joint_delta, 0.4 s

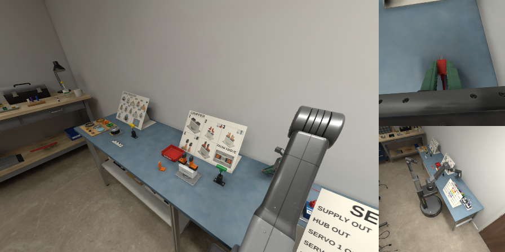R joints 6 55 67 42 63 68, 654 25 39, 9 59 -80, 99 -10 4, 15. Torso joints 468. Base. Camera -93 51 686, 71 50 -50, 58 -82 0

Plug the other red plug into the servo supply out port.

R425381658232263672485 B500500500
